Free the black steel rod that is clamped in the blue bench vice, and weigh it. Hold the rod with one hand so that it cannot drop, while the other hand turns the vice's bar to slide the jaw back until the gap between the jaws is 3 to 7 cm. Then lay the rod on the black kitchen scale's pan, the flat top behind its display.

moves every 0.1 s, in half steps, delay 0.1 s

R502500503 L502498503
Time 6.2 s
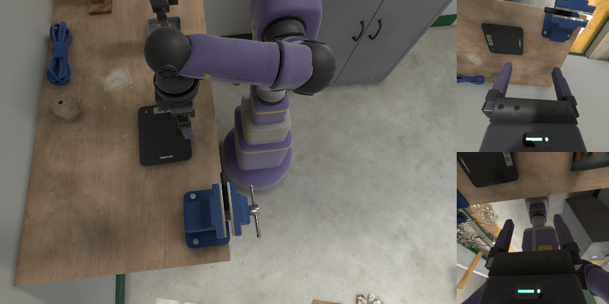C569 R458644396500600500489500599068e476607448 L479626316500600500512500401068e532596324

R502504503e492516496 L502504503e492510496
R502518503e482544494 L502518503e490530487
R501534502e477568493 L502534503e489548486
R501548502e477578493 L501546502e489556486
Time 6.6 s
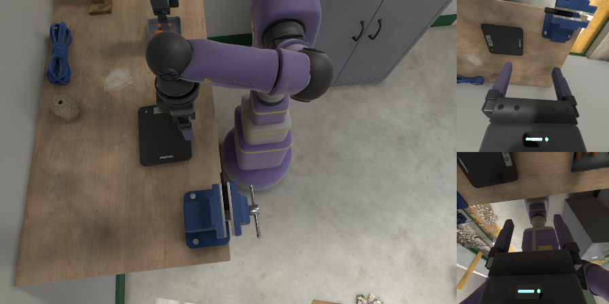C569 R458647396500600500489500599068e475611448 L479629316500600500512500401068e532598323

R502554503e478578495 L502554503e493558485
R504548505e483568495 L504548505e493554488
R504538505e487560493 L504536505e491548495
R502536503e487560490 L505536503e489546496
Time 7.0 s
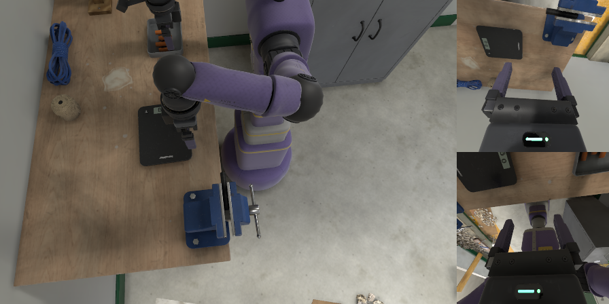C569 R458658396500600500489500599068e470627448 L479640316500600500512500401068e532611320

R504532502e488556489 L504532502e489544499
R504520502e493544488 L504518502e488532502
Re495522491
hold
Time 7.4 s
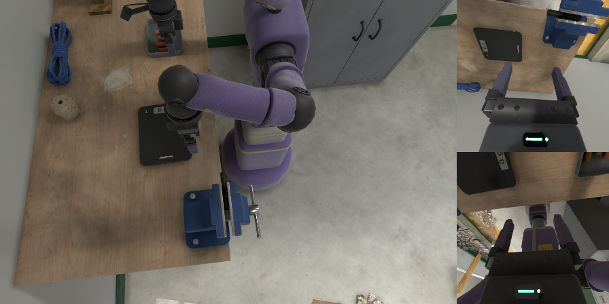C569 R458664396500600500489500599068e468638447 L479645316500600500512501401068e531620319

hold
hold
hold
R502498503500500500473 L504506479489500512460e518504496
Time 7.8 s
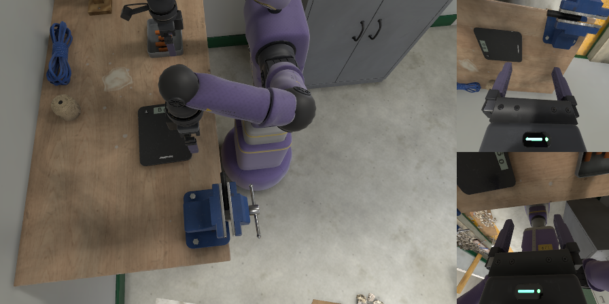C569 R458664396500600500489500599068e468639446 L479645316500600500512500401068e531620319

L507512454477500523460e541508493
L512514444476500527460e548516490
R504500502 L514514443476498527460e545530482
L511514443476498527464e538542477
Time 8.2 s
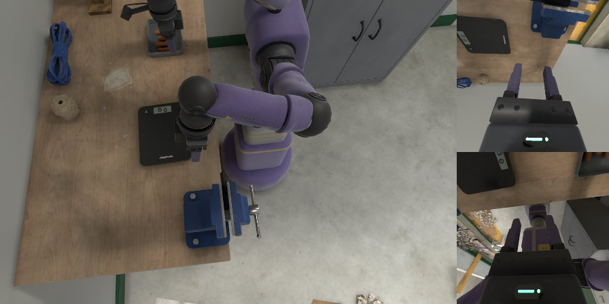C569 R458663396500600500489500599041e468639446 L480648306484598486513488402029e539623317

L509512444476500527500
L510510446473500527500
L510510446473498527500
L512510444476498527500
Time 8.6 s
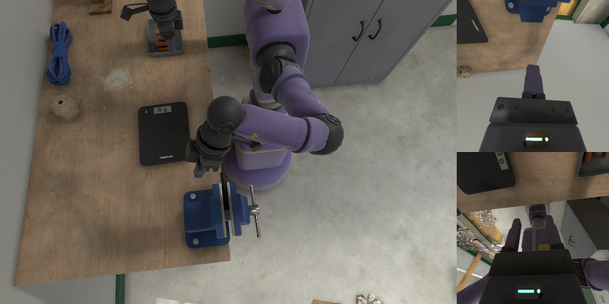C569 R458663396500600500489500599041e468639446 L482651293464588468517473405000e548634312

L512508444474498526500
L515504445473498527500
R504502499497500500500 L518502445473498527500
R517514479484500500500 L520502445474500526500
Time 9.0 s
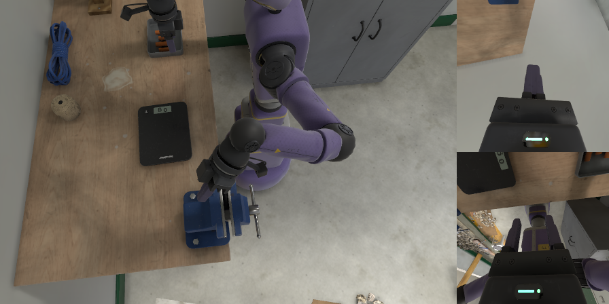C569 R458664396500600500489500599041e468639446 L484653281448571453525460412000e557643312

R528526458470500498500e492520503 L522502444476500527500
R532530447465500495500e491530505 L522500444474498528500
R533530445463500496500e491534505 L522500447474498528500
R533530445463500496500 L522502447476498527500
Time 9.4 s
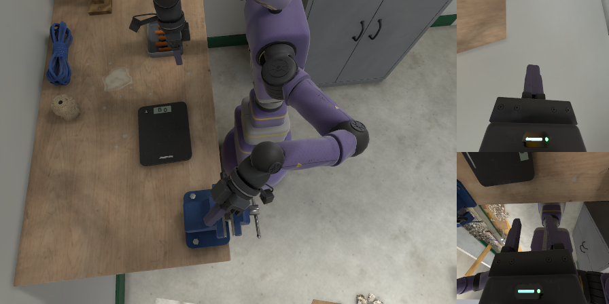C569 R464669386503598479489521597041e467643448 L488653268436549441535450420000e567648316

R533530445463500496500 L526504446476498527500
R533530445463500496500 L529508449474498528500
R533528445461500496500 L531510455474498528500
R532528447461500496500 L533516461476498527500
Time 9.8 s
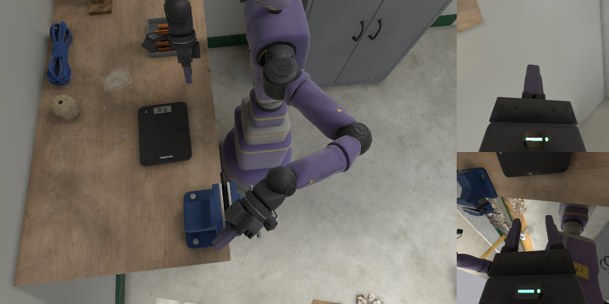C569 R470676373505589454490546588041e465651448 L492655256428523434546445430000e572654319

R533528448463498496500 L538524470476500524500
R533526448463498496500 L546540487478510515500
R533526445463500496500 L555550505481520502500
R535526447461500496500 L561550528485528494500
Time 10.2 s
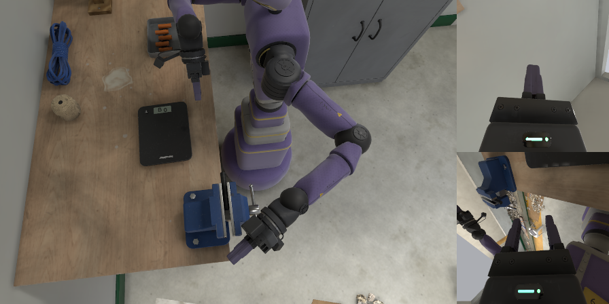C569 R477682361508573432492568573041e464662447 L501663251423502436551441437000e576662322

R533526448461500496500 L560546550487532490500
R530524448463500496500 L553542563487532490500
R532522447463500496500 L546540571487532490500
R533522445463500496500 L544542575487534487500
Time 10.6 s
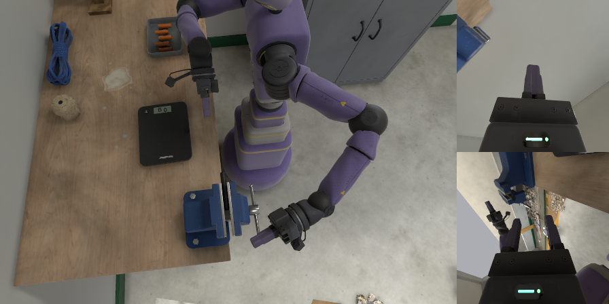C569 R483688349510552415494586551041e467676443 L513673262411501455532431435000e580651328

R532522447463500496500 L541546577487534487500
R529520446462500497500 L535552579487534487500e500488503
R526516443462500497500 L531558580486534488500e487482487
R522510441463500496500 L527564578486534488500e480486475
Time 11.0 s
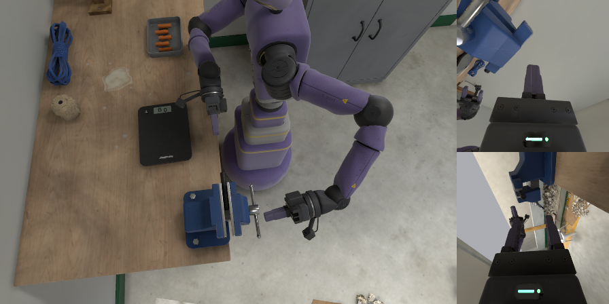C569 R490693336512526404497596526041e474691437 L522684279403507477509423437000e583648332

R521506440465500497500 L518568578488534489500e476494470
R517502438470502498500 L500572571488532489500e481516469
R511498443479502499500 L485572558490526490500e486534473
R507496464489500499500 L485546535493516495500e489526480
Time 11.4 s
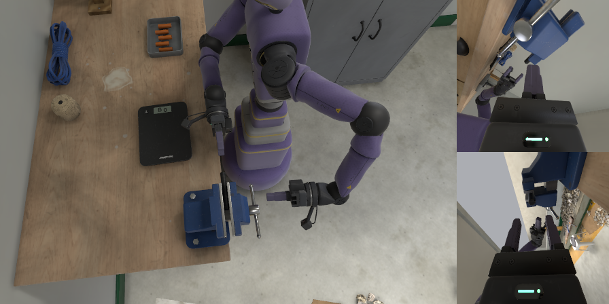C569 R493694322512503401500600503041e483699427 L524700294401513499490418444000e580647328

L493514513
hold
hold
hold
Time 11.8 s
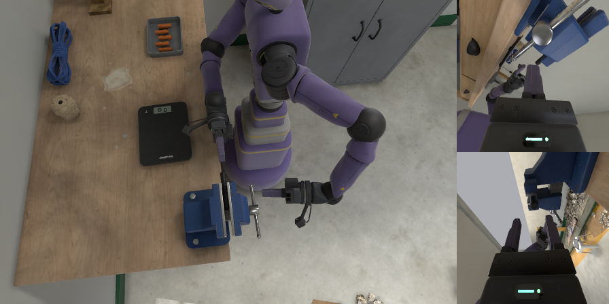C569 R494694319512500401500600500041e485698423 L523704297401515503486417447000e579650326

hold
hold
R504498505 L502498503
hold
hold
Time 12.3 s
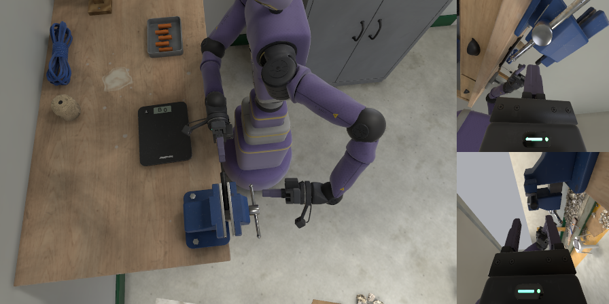C569 R494694319512500401500600500041e485698423 L523704297401515503486417446000e579650326

hold
R504500479 L484502502
R506500457 L467504503
R507500454 L464504503
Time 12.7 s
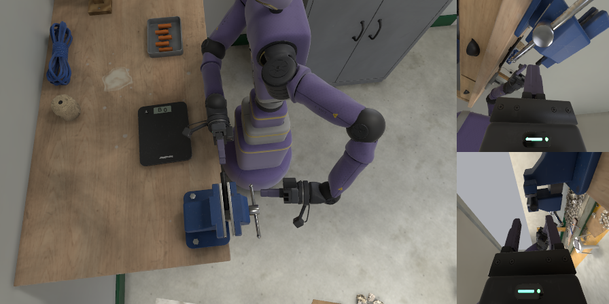C569 R494694316512500401500600500041e485698421 L520704297401515503486417447000e578650325

R504500463 L471504502
R503498478 L480502503
R504498489 L487500503
hold
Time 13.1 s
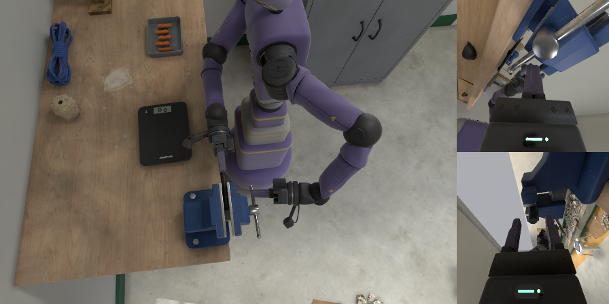C569 R494694308512500401500600500041e487693412 L514706297401515503486417447000e577652323

L500498503
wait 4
L502498503
L502498506
hold
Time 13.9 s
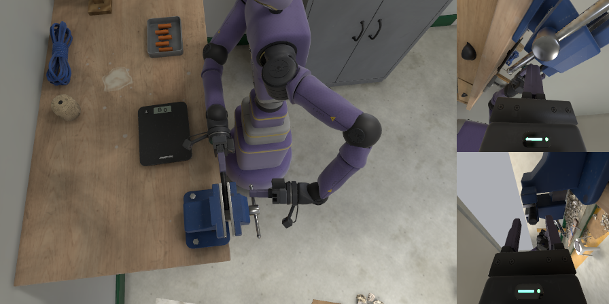C569 R495694308512500401500600500041e487692412 L514706297401515503486417446000e577652323

hold
L501498502
hold
R502498503500500500460
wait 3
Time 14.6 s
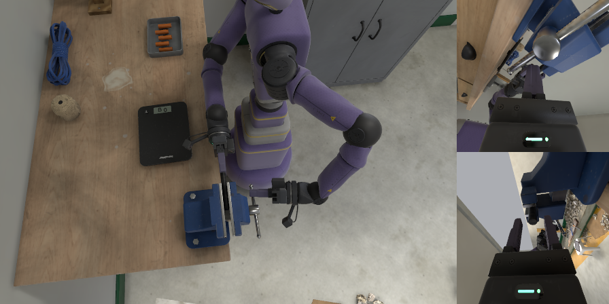C569 R495694308512500401500600500030e487692412 L514706297401515503486417446000e577652323

hold
hold
hold
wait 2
L502516506
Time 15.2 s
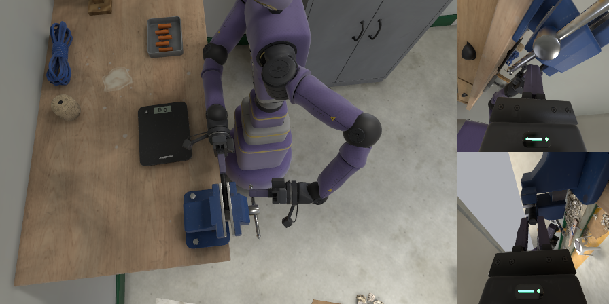C569 R495694308512500401501600500015e487692411 L514706297401515503486417446000e577652323

L502534506
L502546499
L503558488e485554484
R502498503498500501500e499496493 L507558464e494586502
